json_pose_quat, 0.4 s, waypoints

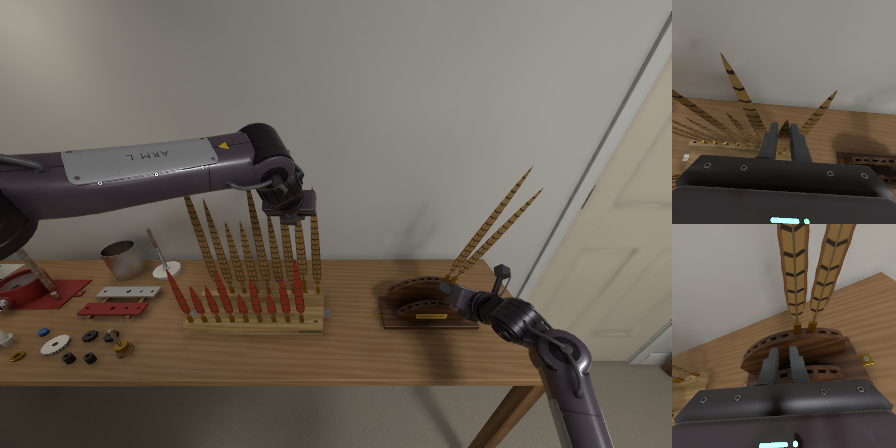R 635 -311 140, 86 17 -48, 0 -94 -35, 15. L 697 97 337, 71 0 -71, 0 -100 0, 16. Base. Head 0 31. Camera 146 -2 651, 85 0 -53, 0 -100 0
{"right": {"position": [0.635, -0.311, 0.140], "rotation": [0.152, -0.855, 0.089, -0.488], "gripper": 0.015}, "left": {"position": [0.697, 0.097, 0.337], "rotation": [0.000, -0.924, 0.001, -0.384], "gripper": 0.016}, "base": [0.000, 0.000, 0.000], "head": [-0.001, 0.549]}

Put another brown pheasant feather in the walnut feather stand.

{"right": {"position": [0.619, -0.208, 0.141], "rotation": [0.099, -0.862, 0.058, -0.494], "gripper": 0.026}, "left": {"position": [0.656, 0.036, 0.344], "rotation": [0.003, -0.924, 0.000, -0.382], "gripper": 0.013}}
